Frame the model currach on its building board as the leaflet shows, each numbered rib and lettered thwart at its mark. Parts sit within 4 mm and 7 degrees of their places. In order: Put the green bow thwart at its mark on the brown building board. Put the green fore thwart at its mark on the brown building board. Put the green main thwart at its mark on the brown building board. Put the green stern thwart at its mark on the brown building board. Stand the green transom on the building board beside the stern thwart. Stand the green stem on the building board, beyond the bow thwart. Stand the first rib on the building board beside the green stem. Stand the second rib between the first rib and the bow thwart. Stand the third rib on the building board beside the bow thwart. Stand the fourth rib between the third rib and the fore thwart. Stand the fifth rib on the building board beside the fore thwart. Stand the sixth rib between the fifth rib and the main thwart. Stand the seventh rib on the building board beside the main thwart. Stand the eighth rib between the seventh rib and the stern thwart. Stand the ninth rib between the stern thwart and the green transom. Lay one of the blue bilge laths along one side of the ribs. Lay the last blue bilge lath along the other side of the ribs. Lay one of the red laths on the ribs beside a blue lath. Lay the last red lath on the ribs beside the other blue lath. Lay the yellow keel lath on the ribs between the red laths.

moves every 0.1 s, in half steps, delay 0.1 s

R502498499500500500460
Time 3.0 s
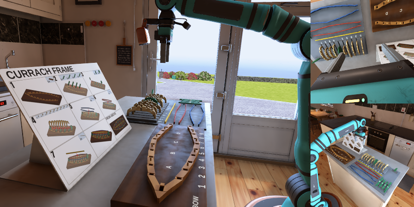C513 R510509472500600500483500401110

R508504514500500500460
R518514534500500500460
R533528562500500500460
R543540586500502500460
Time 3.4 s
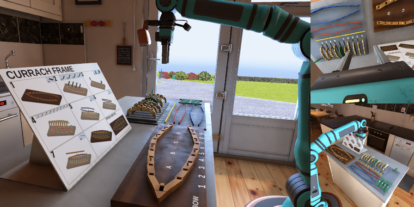C513 R512511475500600500484500401056

R550548601500502500477
R552552609
R553554611
R553554611501502502500
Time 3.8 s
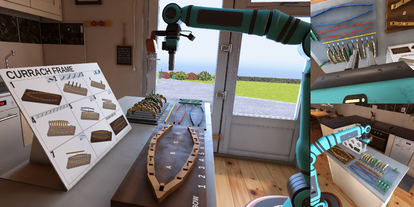C513 R520519493500600499483499402022

R553554611
R553554611
R555552609502502499500
R553552611
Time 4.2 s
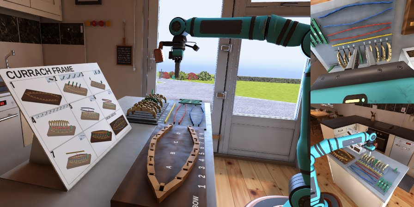C513 R529529512499600499482499402022

R553554611
R553554611
R553554611502502499500
R553554611
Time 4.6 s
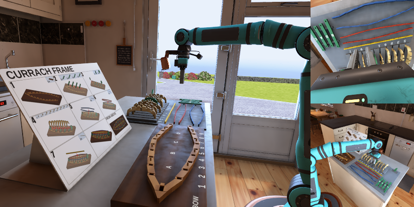C513 R538539532500600499481499402022

R552556609
R552558609
R551560607
R551560607502502499500
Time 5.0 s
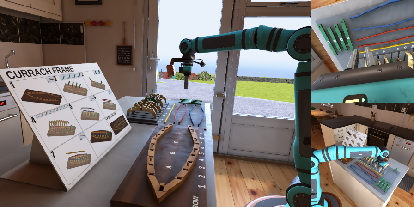C513 R548550551500600499480499402022

R550562601
R546562596
R540558581
R532552565
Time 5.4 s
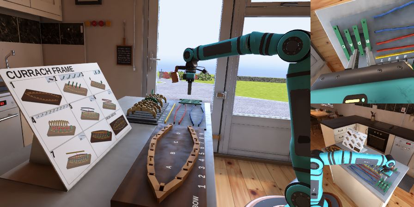C513 R556561569500600499479499402022

R522540540
R512526521
R504512507
hold
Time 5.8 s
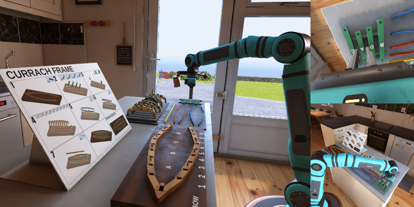C513 R560568576500600499479500402022

R502500499501502502500
hold
hold
hold
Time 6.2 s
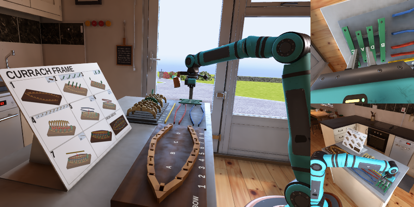C513 R560569577500600500478500402022

hold
R502496496
R502494496
hold
R502494496
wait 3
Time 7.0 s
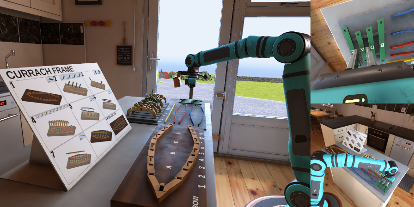C513 R560568576500600500478500402022

R501514497
R499530498500498500500
R499532498
R499520498
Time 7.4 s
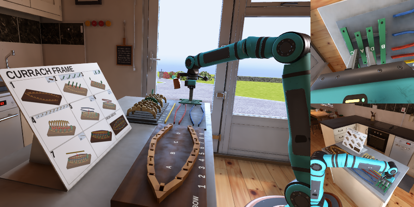C513 R560572576500600500479500402022

hold
hold
hold
R502498499500500500478
hold
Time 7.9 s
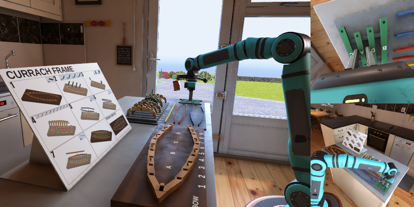C513 R559574576500600500479500402022

hold
hold
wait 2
R500476493
R499456482
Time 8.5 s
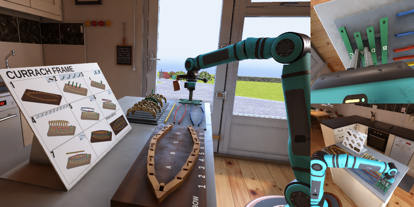C513 R559574576500600500479500402014

R493444453
R486448422
R478460394
R474468380
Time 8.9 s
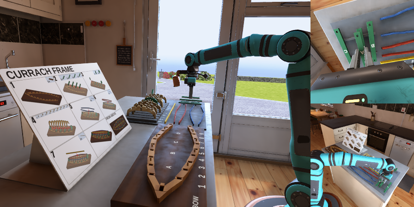C513 R557565568500600500479500402014

R472476372
R472480369
R472482369
R474486368
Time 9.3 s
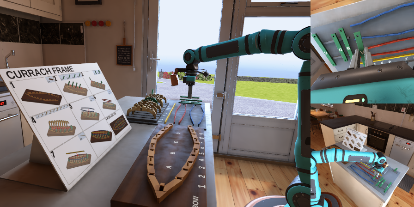C513 R552562546500600500479500402014

R472488369
R473488367
R471490368
R471490368
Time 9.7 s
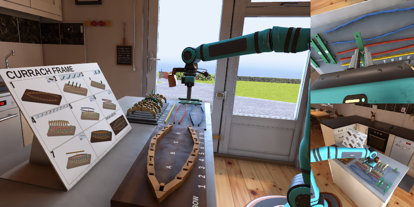C513 R547560523500600500479500402014

R472492369
R474492368
R474492368
R473494367
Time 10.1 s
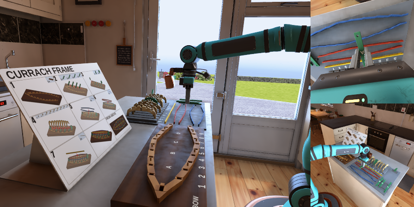C513 R542559500500600501479501402014

R471494368
R471496368
R471496368
R472496369
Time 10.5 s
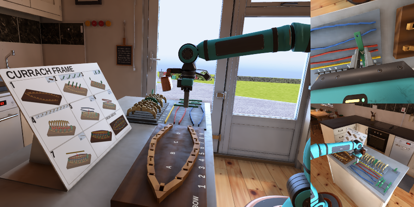C513 R536558477500600501479501402014

R472496369
R472496369
R471496368
R471496368
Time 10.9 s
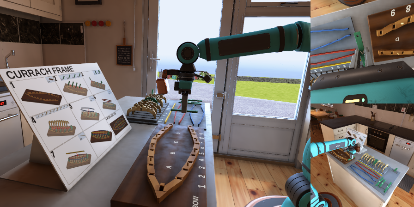C513 R531558455500600501479501402014

R471496368
R472498369
R471500370
R471500370
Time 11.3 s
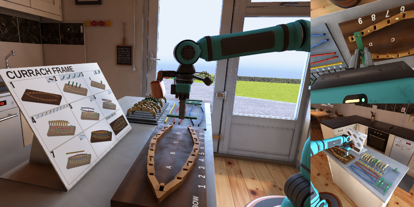C513 R526558432500600501479501402014

R471500368
R471500368
R472502369
R471502370
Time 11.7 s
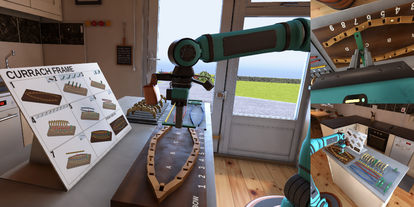C513 R520558409500600501479500402014

R471504370
R471506370
R474508376
R474510385
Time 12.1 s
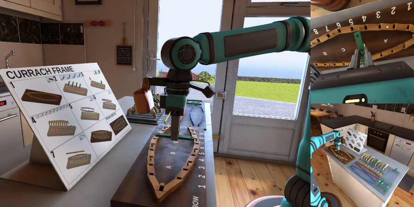C513 R515559386500600500479500402014

R479514403
R483516426
R491516454
R495512477
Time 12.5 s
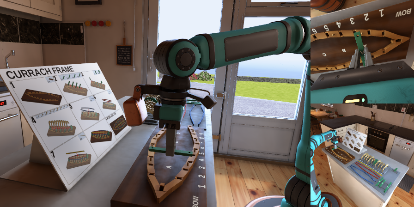C513 R511562370500600500479500402014

hold
hold
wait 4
R502498503
hold
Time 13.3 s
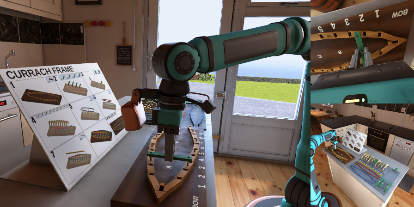C513 R511563368500600500479500402014

hold
R502496503
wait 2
R503498501
R504502502500502500500
